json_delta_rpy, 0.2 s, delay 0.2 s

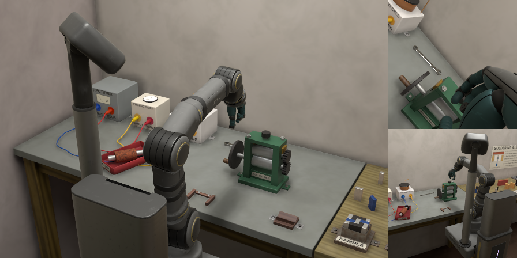R 413 12 248, 0 0 -100, 100 9 0, 11, tips 14 22 90, 15 56 92, 5 36 62. Base. Camera -874 -621 961, 76 46 -45, 51 -86 -1

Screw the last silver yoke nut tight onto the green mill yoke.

{"done": true}
